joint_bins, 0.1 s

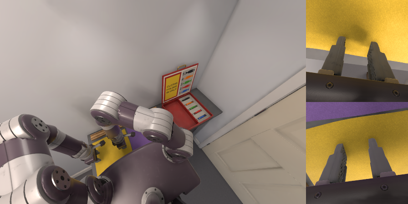R joints -49 38 23 110 2 8 -41, 275 60 38, 0 1 -100, -100 3 0, 38. L joints 12 12 58 111 14 0 62, 277 238 35, -1 0 -100, -100 2 1, 38. Torso joints 769. Base. Camera 7 -33 796, 53 -28 -80, -47 -88 0

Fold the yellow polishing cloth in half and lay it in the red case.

128 132 129 125 129 125 126 102 127 135 128 125 128 123 127 103 128 128 128 128
